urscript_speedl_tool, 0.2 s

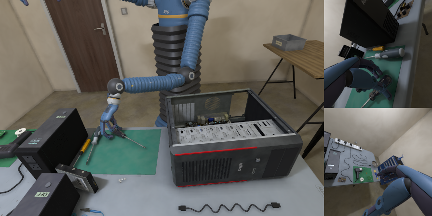R -557 -29 948, -1 100 0, -76 0 -65, 116, tips 15 -27 139, 23 111 142, 6 111 142, -11 111 137. L -302 575 687, 15 99 -7, 60 -3 80, 52, tips 15 -8 144, 24 -75 142, 6 -75 142, -9 -31 71. Camera 598, -5 55 83, 100 9 0

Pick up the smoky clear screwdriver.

speedl(in_tool([0.000, 0.000, 0.000, 0.00, 0.00, 0.00]), a=5) # right
rq_move(0) # right
set_thumb([0.000, 0.000, 0.000]) # right
set_index([0.000, 0.000, 0.000]) # right
set_middle([0.000, 0.000, 0.000]) # right
set_ring([0.000, 0.000, 0.000]) # right
speedl(in_tool([0.007, 0.000, 0.025, 0.00, 0.00, 0.00]), a=5) # left
rq_move(142) # left
set_thumb([0.000, 0.000, 0.000]) # left
set_index([0.000, 0.000, 0.000]) # left
set_middle([0.000, 0.000, 0.000]) # left
set_ring([0.000, 0.000, 0.000]) # left
